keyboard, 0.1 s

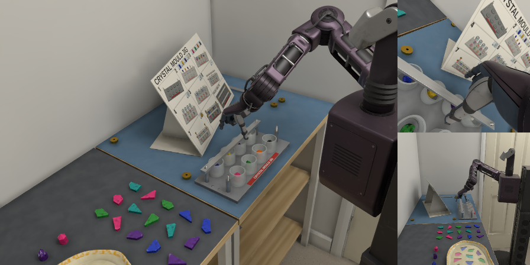R 68 652 943, 0 100 0, -76 0 65, 57, tips 13 -8 104, 13 85 105, 5 37 63, -8 34 56, -18 33 50. Base. Camera 759, -3 57 82, 100 6 0

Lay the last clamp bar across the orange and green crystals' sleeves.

> d3 w16 k1 e3 j1 x18 thumb 0 3 0 index 0 -3 0
